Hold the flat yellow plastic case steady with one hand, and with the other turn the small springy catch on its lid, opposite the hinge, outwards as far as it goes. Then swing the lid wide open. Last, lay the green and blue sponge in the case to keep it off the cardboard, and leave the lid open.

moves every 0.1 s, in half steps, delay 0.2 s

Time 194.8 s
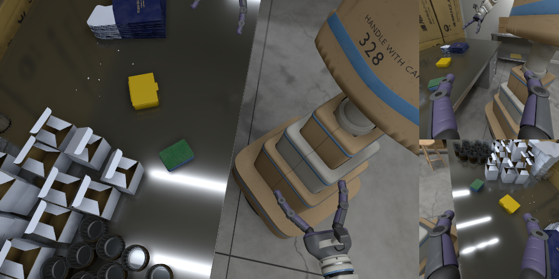C568 R509666409455561435414490550126t500426646i500574647e576585479 L561670288487522597599495514126t500575646i500426647e624630230

R503498500 L503498500
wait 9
R503502500 L503502500
R503514500e482502493 L503516500e492526506
R502532499e475510489 L503534500e489550508
R502548499e473526490 L503548500e489564508
R502552499e480542497 L502552499e487560509
R503550500e493548500 L504550499e489556508
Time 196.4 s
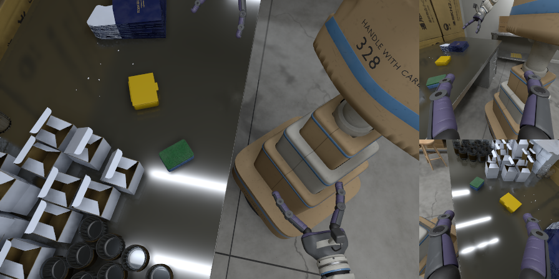C568 R509673409455561435414490550126t500426646i500574647e572588478 L561677287487522597599495514126t500575646i500426647e623638231

R503544500e501550502 L503542500e492554506
R503540500e519562506 L503540500e492554506
R503534500e528564507 L503536500e494554505
R503520500e524546502 L503522500e495544504
Le495524504
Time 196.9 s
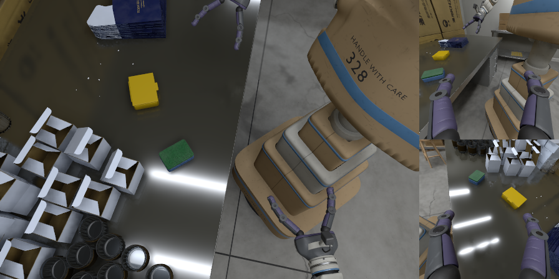C568 R509685409455561435414490550126t500426646i500574647e574602478 L561689287487522597599495514126t500575646i500426647e621653232

hold
hold
hold
hold
R493500498507488510500t500510500i500490500 Lt500489500i500511500
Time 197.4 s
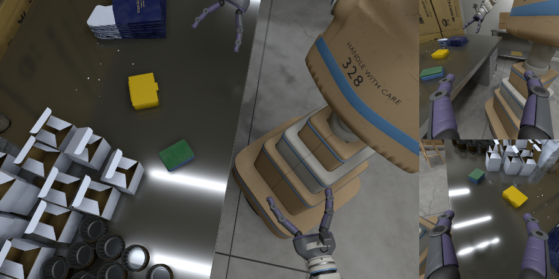C568 R509686409455561435414490550126t500426646i500574647e576604478 L561690287487522597599495514126t500575646i500426647e621656233

R479502495515474521500t500506502i500494502 Lt500488500i500512500
R465504493524462529500t500514504i500479505 Lt500489500i500511500
R460504492529454536500t500502499i500497499 Lt500492499i500510499
R456506490531448542500t500499498i500501498 Lt500494500i500511500
R454506492532446543500t500497497i500506496 Lt500494500i500511500
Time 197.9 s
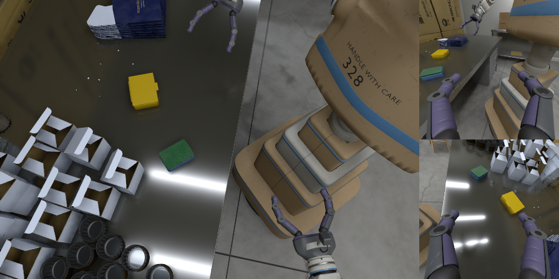C568 R503687408459563434409468525104t500438649i500559650e568606479 L561690287487522597599495514104t500561646i500440647e620656233

R454506492531448542500t500501499i500502499 Lt500494500i500512500
R453506490532446543500t500514502i500480502 Lt500493500i500512497
R456508490529446543500t500502500i500499500 Lt500493500i500512492
R454510492528444544500 Lt500492500i500513485
R454512492526444543500 Lt500492498i500511487
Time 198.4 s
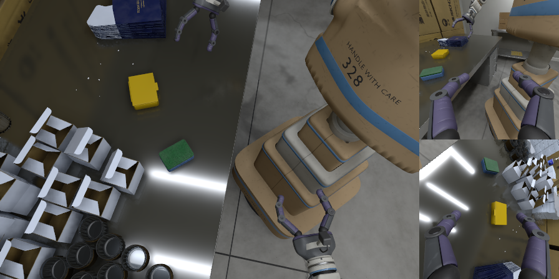C568 R490690405467567433429436471095t500443648i500554649e554610477 L561690287487522597599495514075t500551646i500459644e621656233

R453512490526444543500t500497499 Lt500492494i500510491
R453514490525442544500 Lt500492491i500510497
R454514492524444542500 Lt500490488i500510499
R454516492522442543500 Lt500489489i500505500
R454516492522442543500 Lt500491493i500504500
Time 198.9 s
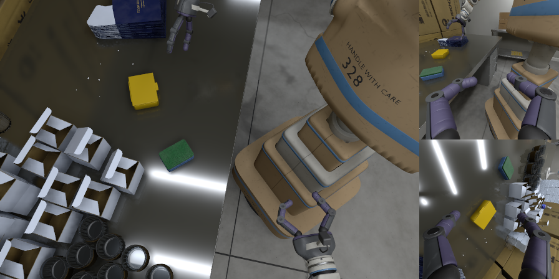C568 R478694403475570433481429432109t500436646i500562647e541617473 L561691287487522597599495514045t500537637i500475631e621656233

R456518490519442543500 Lt500493497
R454520492519442543500 Lt500494499
R454522492518442544500 Lt500495500
R454522492516440543500 Lt500496500
R455522489516440543500 Lt500496499i500504498
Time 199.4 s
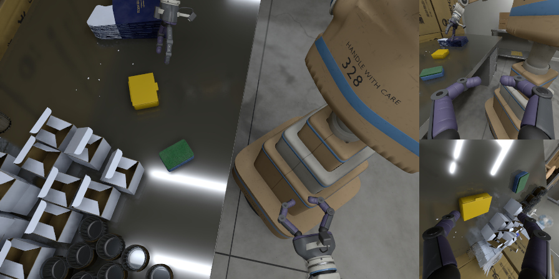C568 R465700401483573434544446429109t500436646i500563647e529630467 L561691287487522597599495514029t500525630i500479631e621656233

R455524489514440542500 Lt500497500i500501500
R456526490514438542500 Lt500498499i500505498
R457526489514438542500 Lt500499501i500499501
R460524490511444539500e433492393
R464520492510450534500e441482387 Li500497501
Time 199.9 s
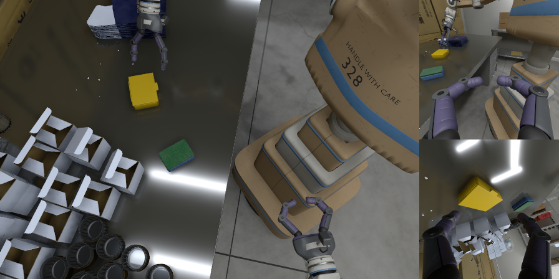C568 R454707398492575435590477462109t500436646i500563647e513641448 L561691287487522597599495514022t500521630i500482630e621656233

R469512498510462530500e459488401
R474506499508470524500e473494430
R488502501505484514500e488500464 Lt500500499
L505496504
hold
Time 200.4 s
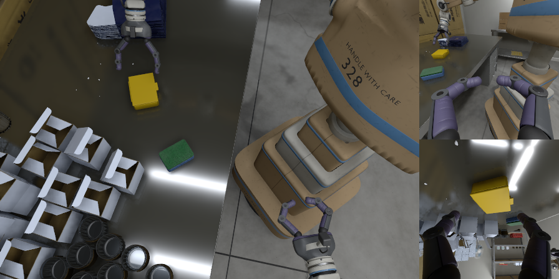C568 R446711397495577437600500492109t500436646i500563647e504638428 L561691287487522597599495514024t500521631i500479631e621656233

hold
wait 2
L506496501
L507494502
hold
L506496501
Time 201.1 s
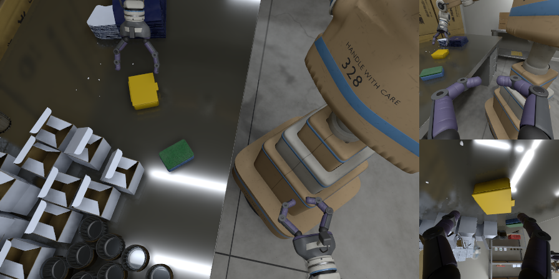C568 R446711397495578437600500492109t500436646i500563647e504638428 L561690287487522597599495514024t500521630i500479631e622657232

hold
hold
R509522498t500502500i500499500
R512548496
R511566495t500501500
R508564494t500505500i500496500
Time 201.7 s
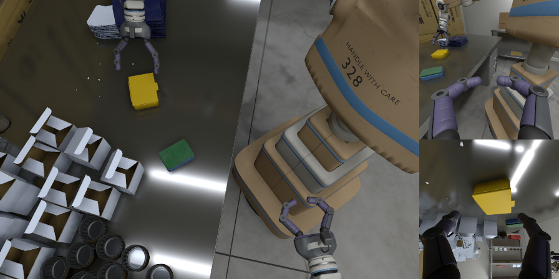C568 R446715397495578437600500492108t500437646i500562647e504642428 L562690287487522597599495514024t500521630i500479631e622657232

R507554492
R505536494i500496500
R505516496t500501501i500496501
Rt500510501i500482501
Rt500501500i500495500
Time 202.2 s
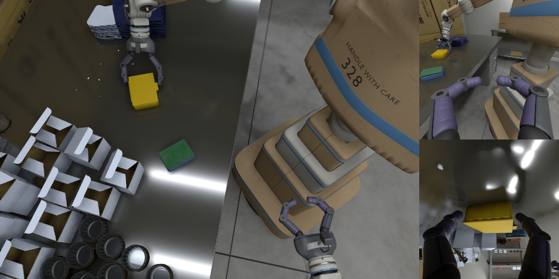C568 R447729395495578437600500492099t500442646i500558647e506650423 L562690287487522597599495514024t500521630i500479631e622657232

Rt500509501i500485500
Rt500518499i500473497
Rt500531497i500457492
hold
Rt500532495i500453488
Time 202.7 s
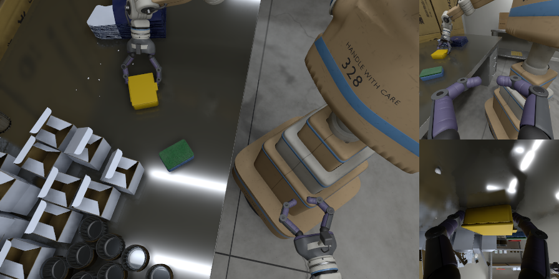C568 R447729396495578437600500492084t500448647i500549647e506650423 L562690287487522597599495514024t500521630i500479631e622657232

Ri500452488
hold
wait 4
Re501500502
Re501496512
R506492498e501490519 L503498500500500503500
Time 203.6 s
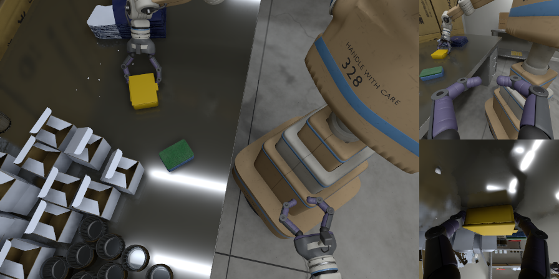C568 R447729396495578437600500492082t500451646i500550647e506650424 L562690287487522597599495514024t500521630i500479631e622657232

R510476490e500476530 L497498500497494510500
R513456478500500500500e502464540 L492498499495488516500e533514491
R524436462e507460554 L488502497492482526500
R532422449 L481502494488478534500
R541424435500502500500 L477504492486474538500
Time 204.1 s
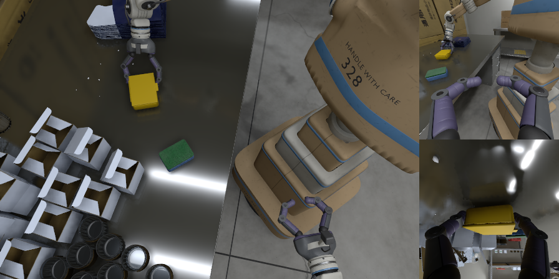C568 R448724393495578437600500492082t500451646i500550647e507643434 L560690287481523595598503519024t500521630i500479631e628660231

R546434421 L476504491486474538500
R551452410499504498500 L476504491486474538500
R552466402499504498500 L474504492484474536500
R555474400499504498500 L474504492483472537500
R555476403498504501500 L474504492482472536500
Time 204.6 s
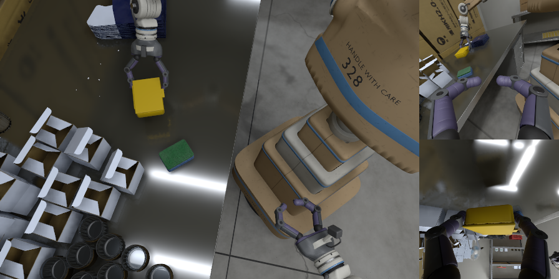C568 R460708372493578438599500488082t500451646i500550647e511639444 L552692285451524584584540537024t500521630i500479631e642668232

R555480403500506500500 L475504493480474534500
R552482405500506500500 L475504493478474534500
R552482402497504500500 L475504493477472532500
R554482401497504500500 L475506493474472529500
R553484404500506500500e477506432 L475504496473472527500
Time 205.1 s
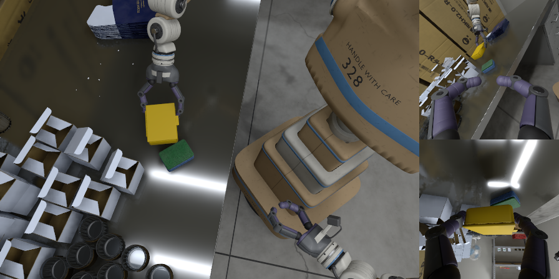C568 R471704349490578439599500484082t500451646i500550647e507642437 L544693282429520567560567543024t500521630i500479631e652675236

R554486401500506500500e479506424 L472504496470472527500
R555490403500506500500e481504417 L472506496469470525500
R553490404498506501500e486508413 L474506495469470523500
R553490404498504501500 L475504496468472521500
R554492401500504500500 L472504496467472519500
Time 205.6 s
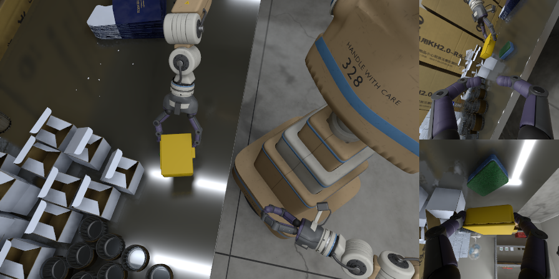C568 R484702324487578439598500478082t500451646i500550647e503643419 L537695280411516543533588535024t500521630i500479631e655683244

R552494405500506500500 L472506496467470519500
R551494408498506501500 L472506496467470516500
R549494414498506501500 L474504499469472515500
R542494425 L477502499473476515500
R532496442500504500500 L484502499478480511500
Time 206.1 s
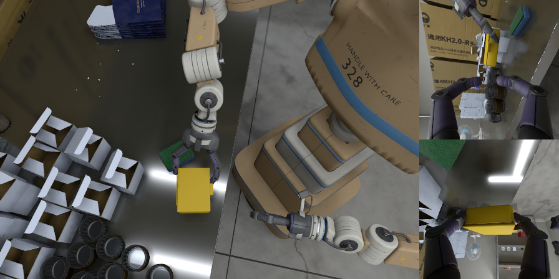C568 R497701300484578439597500474082t500451646i500550647e504645394 L529697278402509516511598513024t500521630i500479631e653692256

R524496458 L490502500485486506500
R516496478 L496500501491492504500
L498498501
hold
hold
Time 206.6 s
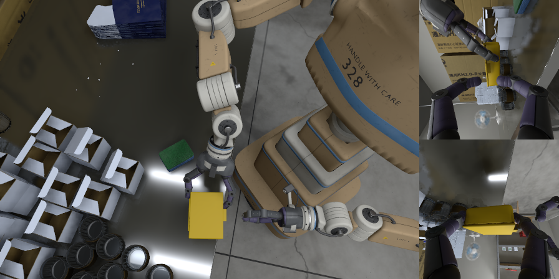C568 R504700288482578440596500472082t500451646i500550647e507645383 L525698277400503502503600499024t500521630i500479631e651696263

hold
hold
R502496503 L500496503
R502494503500502500500
L498498501
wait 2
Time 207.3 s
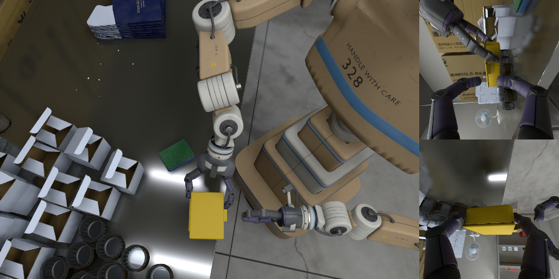C568 R504700288482578440596500471082t500451646i500550647e507645384 L525698277400503502503600499024t500521630i500479631e650696263

L481496504503500500500
L459498505504500499500
L448498504504500499500
L451498504
L462498503
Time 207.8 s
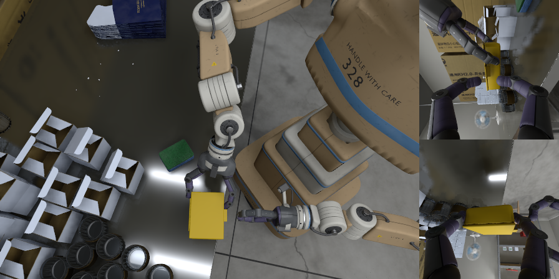C568 R504700288482578440596500471082t500451646i500550647e507645384 L519698277400503502503600502024t500521630i500479631e644696265

L475496503
L490496503
Lt500501501
L498496501501500502500
Lt500497502i500505500
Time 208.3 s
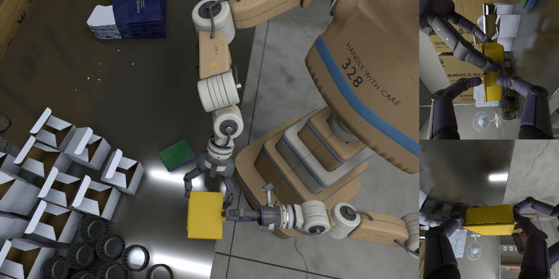C568 R503700288481578440595500470082t500450646i500549647e507645384 L512698278400504502504600502024t500520629i500479631e638696266

hold
Lt500497501i500505500
Lt500498501i500500499
Lt500498501i500499500
Lt500498501
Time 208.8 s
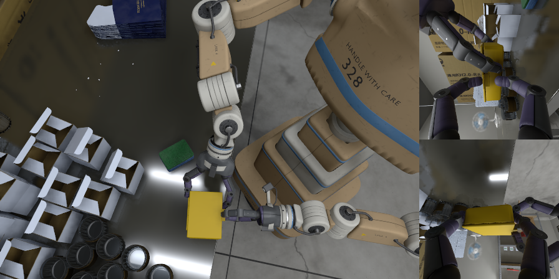C568 R503700288481578440595500470082t500450646i500549647e507645384 L512698278400503502504600503017t500517629i500483631e638696266

Lt500500499i500506498
Lt500494496i500517491
Lt500489493i500525484
Lt500488493i500523484
Lt500488495i500522485
hold
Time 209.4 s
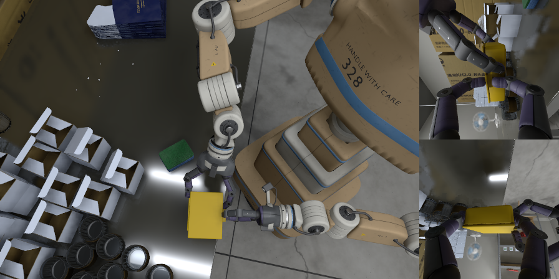C568 R503700288481578440596500470082t500450646i500549647e507645384 L512698277400503502503600503008t500512626i500488628e638696266

Li500523485
hold
R506496501 Li500524483
L501498502
R503496500 L504498502
R498496501 L508498501
R494494502 L513500501
R488494501 L514500499
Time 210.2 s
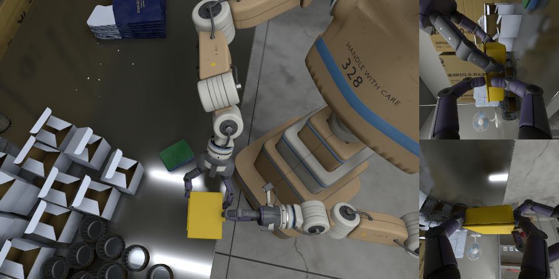C568 R503700288482578440596500471082t500450646i500549647e507645384 L512698278400503502503600503007t500511627i500488630e638696266

R484494502 L516500501t500485491i500525482
R482494503 L517500500
R482494503t500526497i500450489 L518500501t500484489i500525481
R482494503 L518500501t500482486i500526480
L517502500
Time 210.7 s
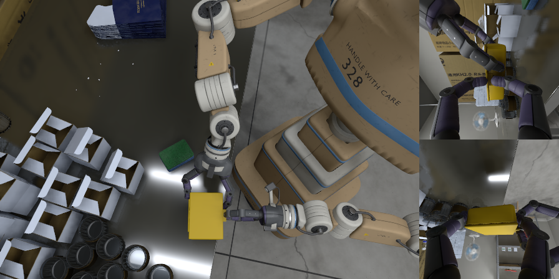C568 R502701288483578440596500473082t500455646i500554647e507644384 L514698278400503502503600503005t500512631i500490631e640696266

R484492505t500522497 L516502501
L516502501t500481484
R484494505
hold
hold
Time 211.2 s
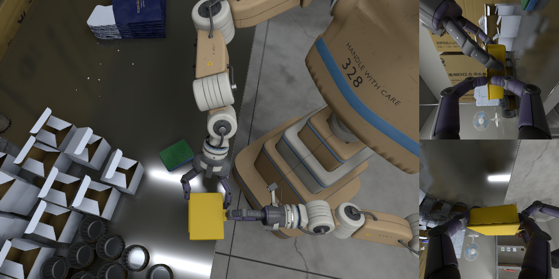C568 R501701288483578440597501474082t500458646i500557646e507644384 L515697278400503502503600503004t500511633i500490632e641696266

R485494503
hold
Lt500482482i500526479
R488494504 L513496501
R492494503 L513490501
R495494504 L512486499500502497500
R498496504 L510484500499502496500
R500498503 L507482500499500496500
R500500503 L506480501499500496500t500480481i500525481
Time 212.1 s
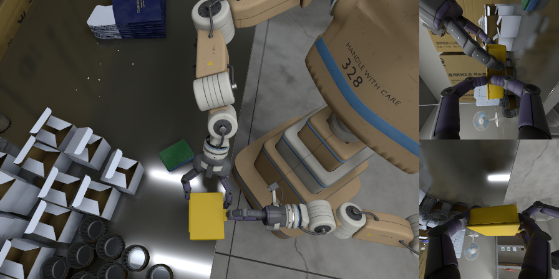C568 R502700288483578440596500473082t500458646i500556646e507644384 L515696277400504503504600503004t500511633i500491632e641696264

R500500503 L503476500501500494500
R499502506i500445488 L503474500502500493500
R499504506 L501474502501500492500t500479480i500523483
L501472502501500492500
R499508506t500524496i500448489 L500472500501500494500
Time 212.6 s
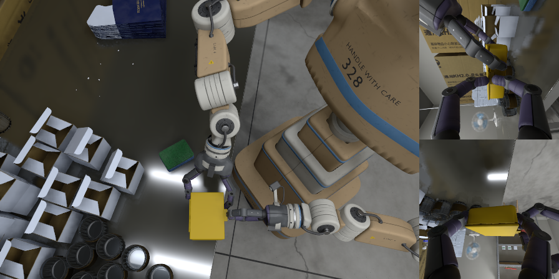C568 R503699288483578439596499472082t500455646i500554646e507644384 L515694277401511503511599502004t500513633i500493631e640695262

R499510506502502503500 L500470500502500496500t500478479i500521484
Ri500447488 L500470500502500496500i500519486
R501508504 L500478500501500494500
Li500523483
L503496500500500497500t500485491i500523482
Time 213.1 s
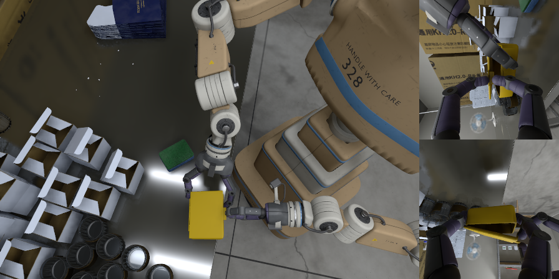C568 R503700288483578439596499472082t500454646i500552646e507645384 L514689277402517503517598502000t500510630i500494631e637693260

Rt500528496i500450489
hold
hold
hold
L506502501501500504500t500487491i500522483
L510506503500500507500t500495495i500511490
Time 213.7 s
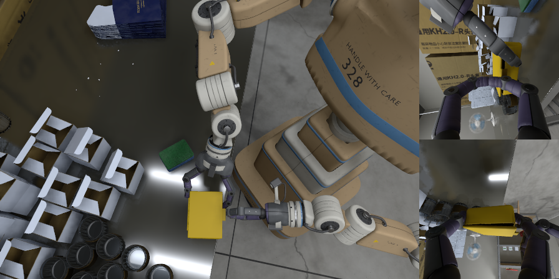C568 R502700288482578440596500471082t500452646i500551646e507645384 L514689277402519503519598502000t500506628i500495630e637693260

L512512503500500510500t500509500i500494498
L512516503499500513500t500517502i500483501
L508522501501498514500t500516503i500482502
L504522502501498514500i500487503
L495518504501500512500t500503500
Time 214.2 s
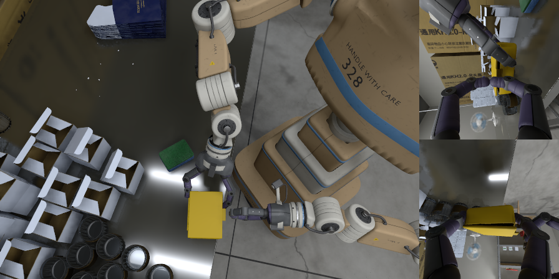C568 R503700288482578440596500471082t500452646i500551646e507645384 L516692277401511503511599502013t500517629i500487629e641695263

L488514504500500507500
L482508503t500499500
L482500503
L486498501i500501500
L491496502t500499500
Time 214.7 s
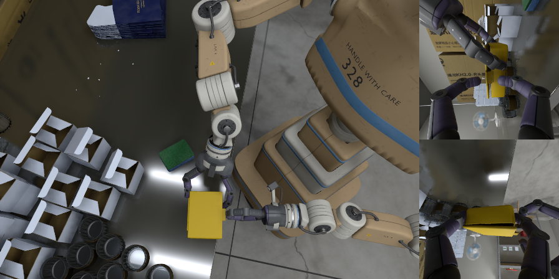C568 R502700288482578440596500471082t500452646i500551646e507645384 L514696278400504502504600503027t500522630i500478631e639696266

hold
hold
hold
L502496489499500496500
L502494476499500488500
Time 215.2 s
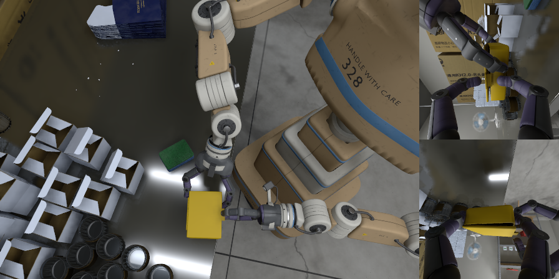C568 R502700288482578440596500471082t500451646i500550646e507645384 L512696278400504502504600503025t500521630i500479631e638696266

L500490470500500483500
L498486474499502478500
L496484481499502476500
L495482489499500476500
L494482495499500476500
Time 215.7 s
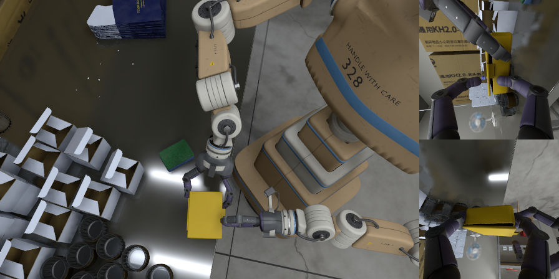C568 R503700288482578440596500471082t500451646i500550646e507645384 L512695272402517503517598502025t500521630i500479631e636692258

L494484499499502478500
L496484501500502480500
L494482502500500480500
L492480503500500480500
L491478502499500481500
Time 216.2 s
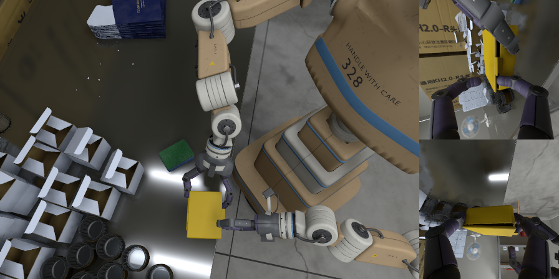C568 R502700288482578440596500471082t500451646i500550646e507645384 L510692271407536503536593502025t500521630i500479631e628686254

L486474501499502481500
L480470500498502484500
L476468501500500490500
L474470502
L475470503
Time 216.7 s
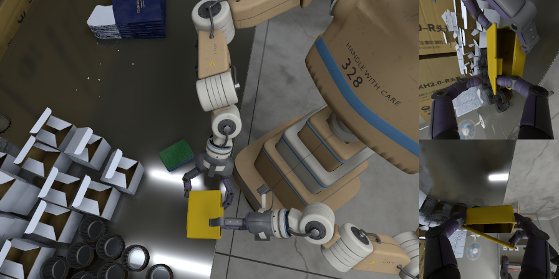C568 R502700288482578440596500471082t500451646i500550646e507645384 L506687271413549503549587501025t500521630i500479631e615678253

L476470505
L474468505
L471468504
L465470506
L459474508
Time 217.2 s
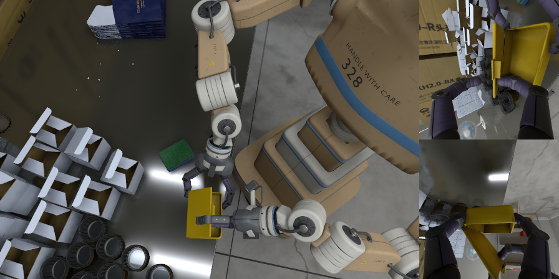C568 R502700288482578440596500471082t500451646i500550646e507645384 L499680271414550503550586502025t500521630i500479631e607672255

L452478508
L450484507
L454492504
L458498506
L464502504
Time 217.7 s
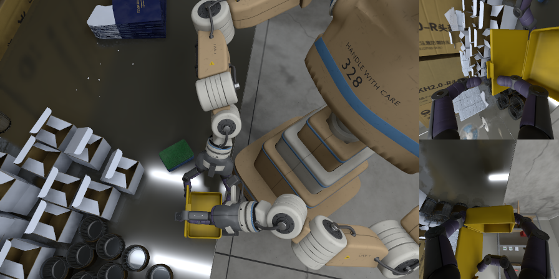C568 R502700288482578440596500471082t500451646i500550646e507645384 L487675273414550503550586502025t500521630i500479631e597664259

L472506503
L482504503
L490504503
hold
hold
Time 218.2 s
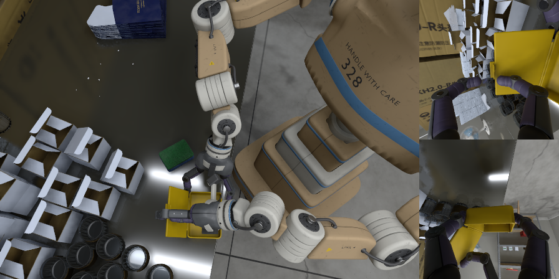C568 R502700288482578440596500471082t500451646i500550646e507645384 L479677273414550503550586502025t500521630i500479631e593660262

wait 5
L504496499
hold
hold
hold
L526488498
R501496504 L550476498e523516473
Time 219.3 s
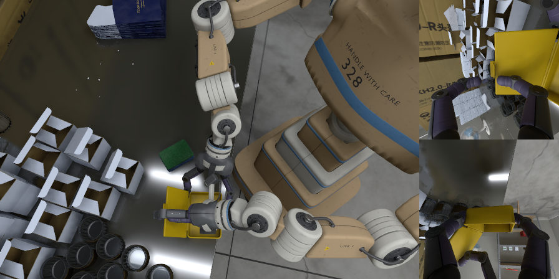C568 R502700288482578440596500471082t500451646i500550646e507645384 L478677273414550503550586502025t500521630i500479631e593660262

R494496519 L573470491
R484496539500498500500 L583468488
R469498565500496500500 L585470487
R457498586500494500500 L582474487
R451498598500494500500 L569480486
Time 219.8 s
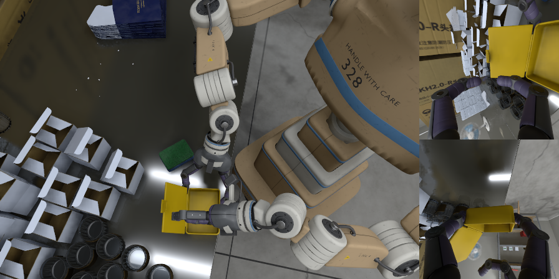C568 R500700293482578440596500472082t500451646i500550646e505645392 L493671272413550503550587502025t500521630i500479631e602667255

R450500604500494500500 L559484486
R450500604500494500500 L546488491
R451502603500492500500 L534490492
R450502601500492500500 L519494496
R449504602500494500500
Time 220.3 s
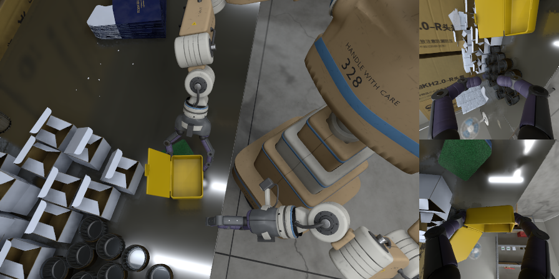C568 R487701319486578439597500477082t500451646i500550646e503645418 L508668269413550503550587502025t500521630i500479631e606669252

R449504602500494500500e516484573
R452506600500494500500e517482564
R450508601500494500500 L504496499
R450512601500494500500
R452512600501494502500
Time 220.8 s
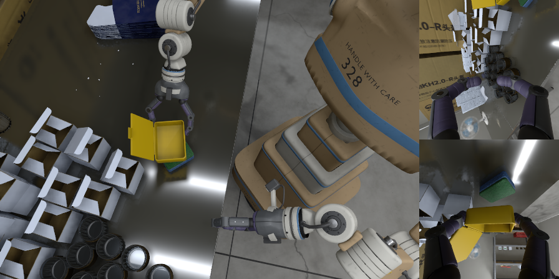C568 R473703345490578438599500483082t500451646i500550646e508641438 L509667268414550503550586502025t500521630i500479631e606669252

R450514601501494502500
R450516601
R450518601500496500500
R452526597500494500500
R456538592
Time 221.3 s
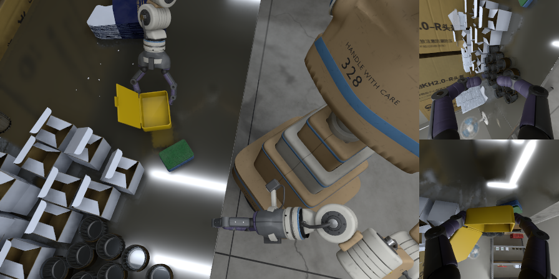C568 R460707371493578438599500488082t500451646i500550646e511640444 L509667268414550503550586502025t500521630i500479631e606669251

R462554577501496502500
R468566568
R477566549
R485556533
R491540522
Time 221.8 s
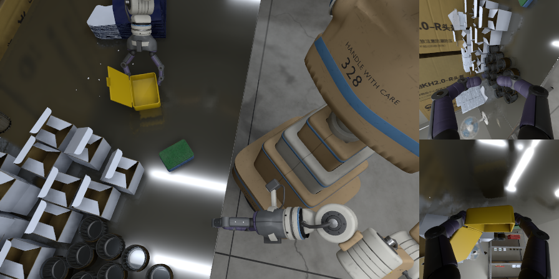C568 R449721391495577437600500492082t500451646i500550646e506645431 L509667268414550503550586502025t500521630i500479631e606669251

R496526515t500522498i500462494
Rt500508500i500487500
R504500502t500499500i500501500
Rt500497500i500503500
Rt500495500i500504500
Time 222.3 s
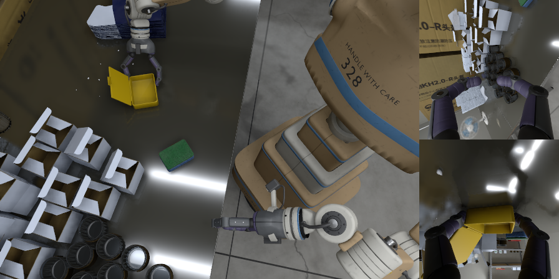C568 R447729396495578437600500492084t500451646i500551646e506650424 L509667268414550503550586502025t500521630i500479631e606669251

Rt500492500i500506500
Rt500493500
Rt500496500i500502500
Rt500500501
Rt500501500i500499500
